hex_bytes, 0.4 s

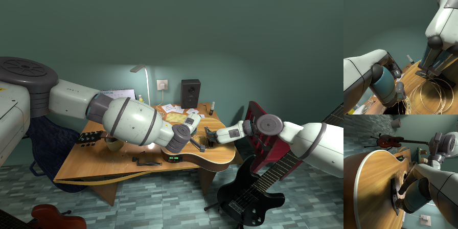R 223 517 441, -24 70 67, -94 0 -34, 5, tips 21 40 153, 23 77 155, 9 55 92. L 127 507 485, 21 87 45, -36 50 -79, 4, tips 24 -41 133, 27 -76 135, 9 -55 92. Base. Head -6 40. Camera 636, 0 64 76, 100 0 0

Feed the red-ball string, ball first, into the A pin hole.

7CA7FD620800800800F578008008008077D5805800800800800800800800800800F81800800800800800800800800800800800800800800
